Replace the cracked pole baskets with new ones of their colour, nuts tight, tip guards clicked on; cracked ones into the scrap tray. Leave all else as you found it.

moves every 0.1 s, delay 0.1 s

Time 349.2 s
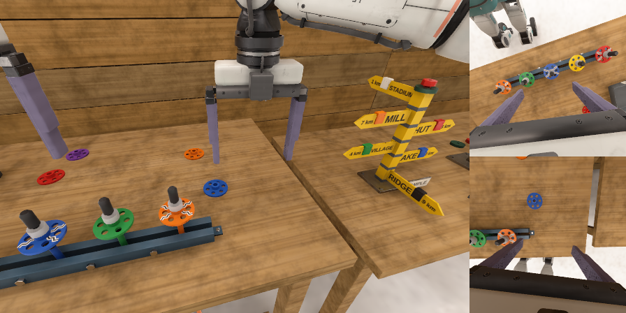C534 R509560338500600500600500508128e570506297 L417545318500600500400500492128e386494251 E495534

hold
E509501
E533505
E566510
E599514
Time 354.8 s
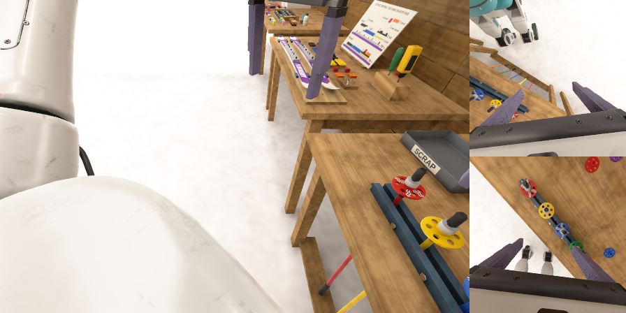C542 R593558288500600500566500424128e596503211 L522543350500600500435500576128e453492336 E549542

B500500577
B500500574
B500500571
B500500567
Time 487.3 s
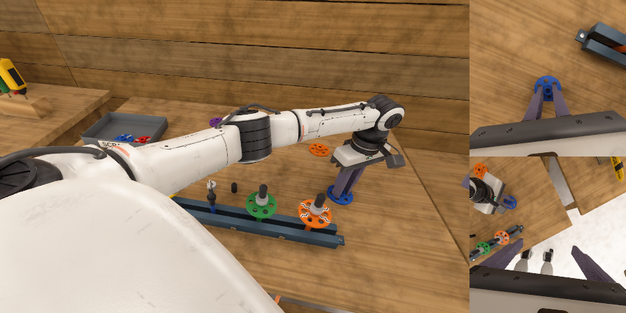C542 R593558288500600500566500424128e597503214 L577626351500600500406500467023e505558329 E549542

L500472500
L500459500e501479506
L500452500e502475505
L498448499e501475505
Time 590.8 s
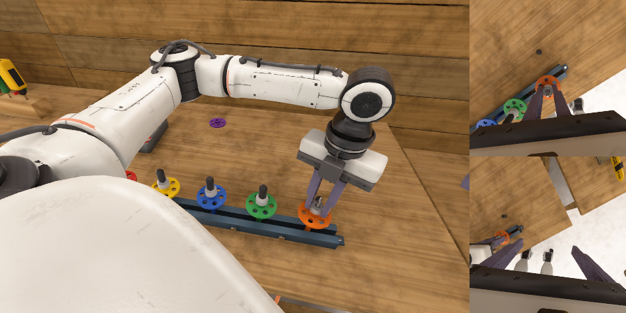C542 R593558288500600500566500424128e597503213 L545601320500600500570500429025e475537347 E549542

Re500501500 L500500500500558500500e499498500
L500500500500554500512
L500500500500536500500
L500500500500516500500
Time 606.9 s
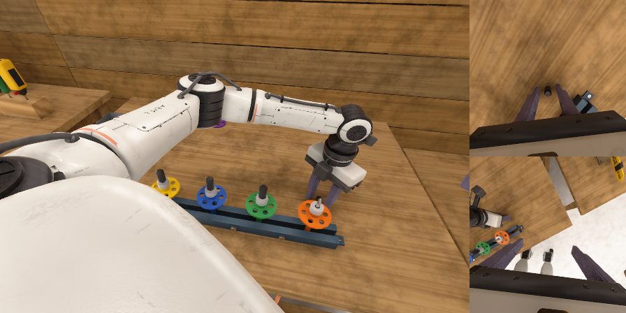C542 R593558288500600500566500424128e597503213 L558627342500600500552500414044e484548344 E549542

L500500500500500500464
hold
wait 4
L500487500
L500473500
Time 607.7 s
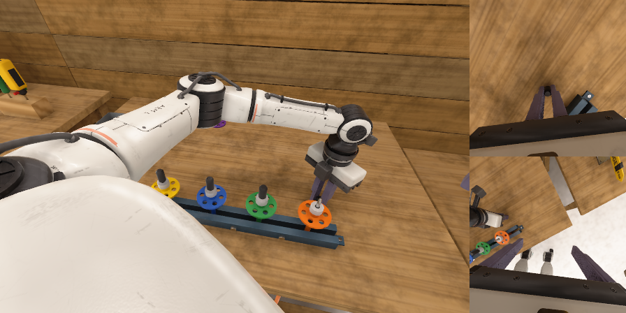C542 R593558288500600500566500424128e597503213 L558627342500600500552500414016e484548344 E549542

L500460500
L499453498
L497450495
Re500500500 L494452489e495477502
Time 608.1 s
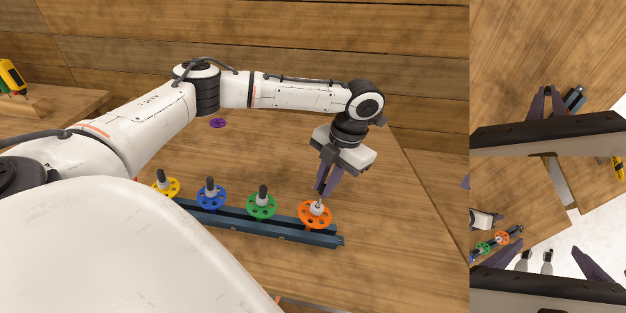C542 R593558288500600500566500424128e597503213 L558611342500600500552500414016e483542345 E549542

L488458480e493479502
L483464472e488483503
L479473465
L478482463
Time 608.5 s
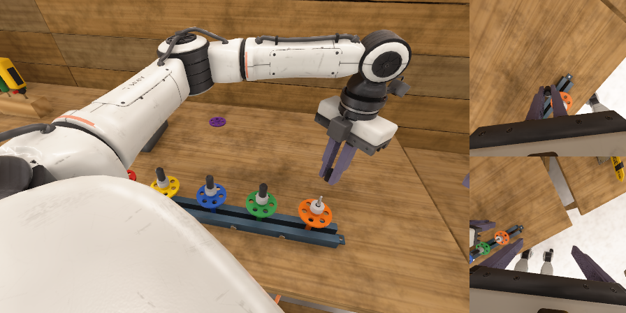C542 R593557288500600500566500424128e597503214 L553592334500600501552500414016e479532346 E549542

L481491468
L487494478
L493497488
L498499495
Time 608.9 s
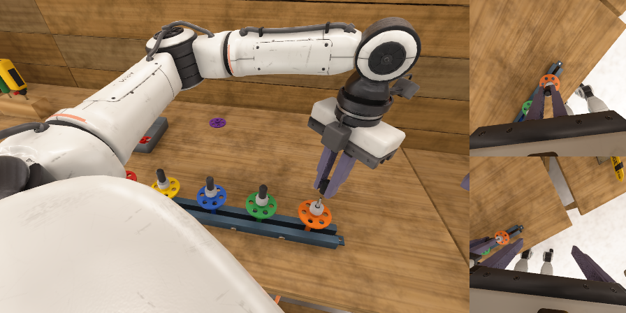C542 R593558288500600500566500424128e597503214 L545587321500600501552501414016e476531347 E549542

hold
hold
hold
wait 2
L500508500
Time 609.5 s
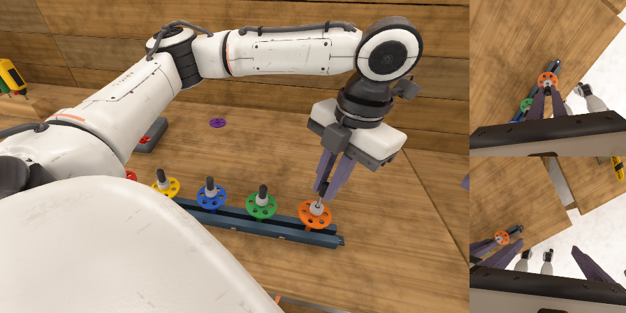C542 R593558288500600500566500424128e597503213 L545586320500600500552500414016e476531347 E549542

L500516500
L500519501
L500518500
L500515500
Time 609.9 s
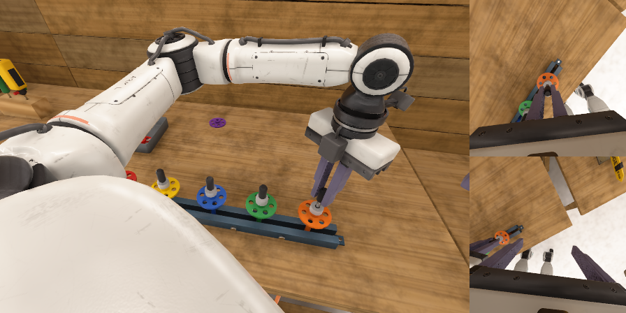C542 R593558288500600500566500424128e597503213 L545592320500600500552500414016e476533347 E549542

L500512500
L500511500e497502501
L500514500
L500515500
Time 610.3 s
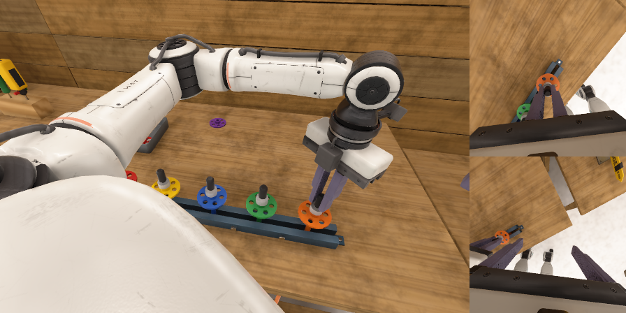C542 R593558288500600500566500424128e597503214 L545596320501600501552500414016e475535348 E549542

hold
hold
L500507500
L500502500499500500528
L500500500
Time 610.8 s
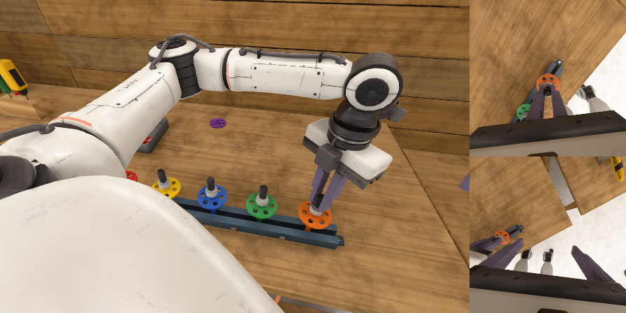C542 R593558288500600500566500424128e598503214 L545596320500600501552500414016e476535348 E549542

hold
hold
hold
hold
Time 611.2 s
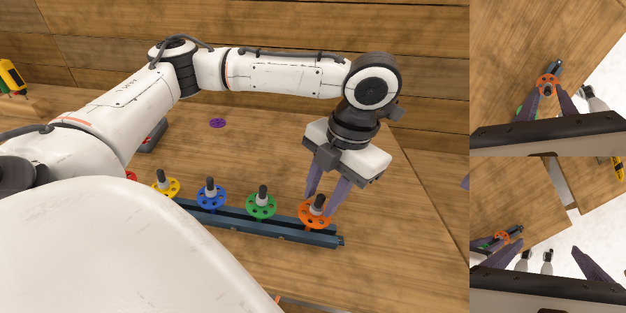C542 R593558288500600500566500424128e597503213 L545596320500600500552500414044e475535347 E549542

L499497499500500500506
L496486497
L492473493500500500515
L485462487
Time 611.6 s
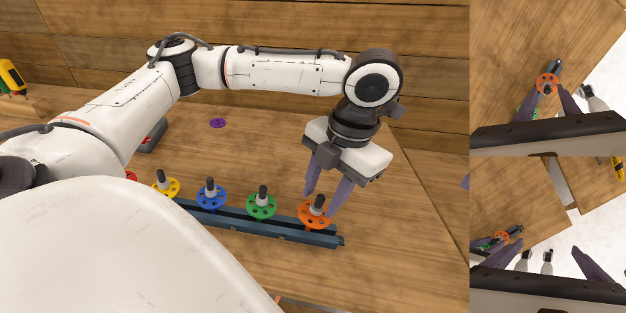C542 R593558288500600500566500424128e597503213 L544593319500600500552500414050e474534347 E549542

L479456483500500500516e492477499
L476455481
L476456482500500501508e491473497
L480464485e492471495
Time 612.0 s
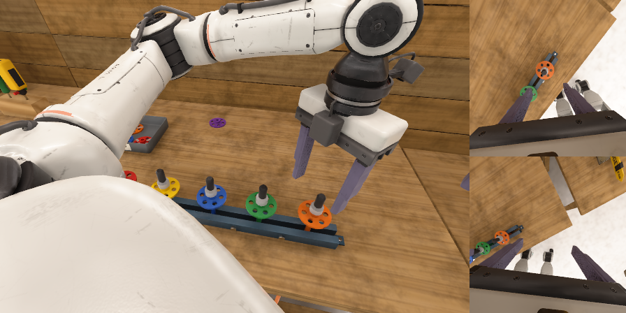C542 R593558288500600500565500424128e597503213 L537577313501600500552500414081e471525347 E549542

L486475488e492475495
L493487494e495486497
Le498495499
L500500500
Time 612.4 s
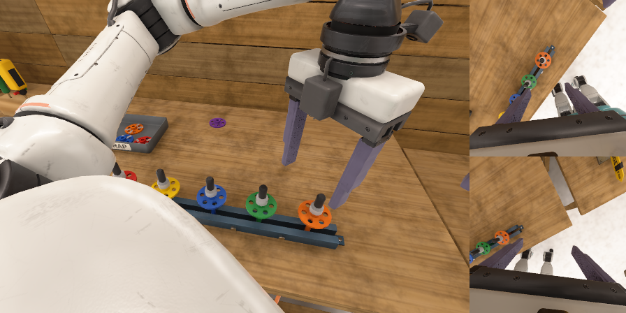C542 R593558288500600500566500424128e597503214 L529563308501600501552500414089e467515346 E549542

hold
hold
hold
hold
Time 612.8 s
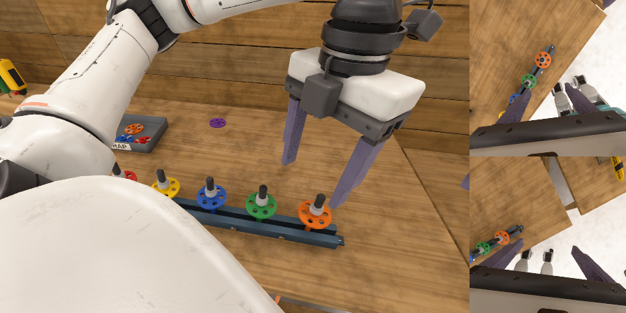C542 R593558288500600500566500424128e597503214 L529563307500600500552500414089e467515346 E549542

hold
hold
hold
hold
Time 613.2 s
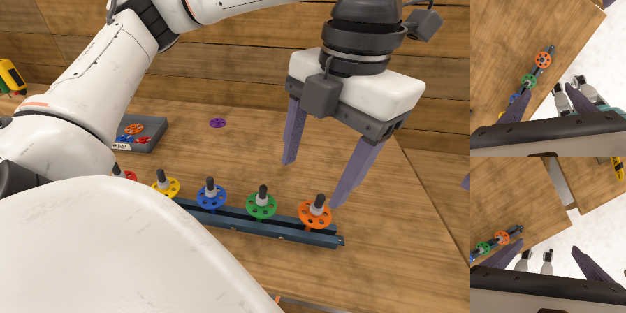C542 R593558288500600500566500424128e597503213 L529563307500600500552500414089e467515346 E549542

done
